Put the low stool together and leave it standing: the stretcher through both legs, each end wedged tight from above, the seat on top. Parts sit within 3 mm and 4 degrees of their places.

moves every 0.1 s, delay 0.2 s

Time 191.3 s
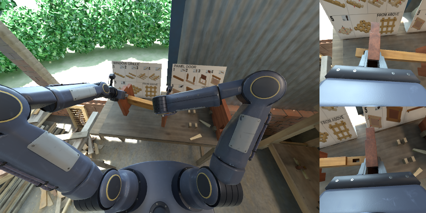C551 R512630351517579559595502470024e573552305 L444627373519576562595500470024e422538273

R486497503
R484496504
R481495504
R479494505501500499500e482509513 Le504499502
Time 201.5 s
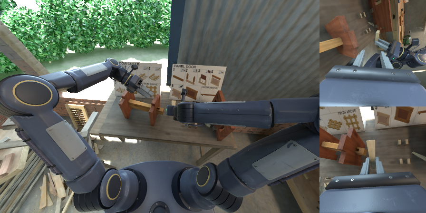C551 R519622339487577563599513506016e590541272 L490604349577559478546423455046e422546290

R481494501506481502500
R481494499506480502500
R482495498506481502500
R483496498506482502500e512511508
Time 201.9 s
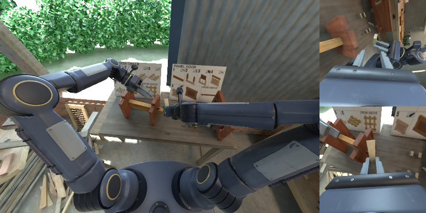C551 R511620340467571563593513534016e593543273 L490605349577559478546423455046e422546290

R484496498506483502500
R488496499505487502500
R492497499503491501500
hold
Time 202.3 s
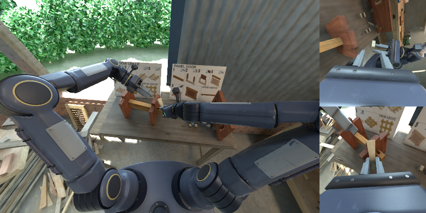C551 R504618340449564557580511559016e597547275 L490604349577559478546423455046e422546290

hold
hold
L503503497
L508506496499500500500
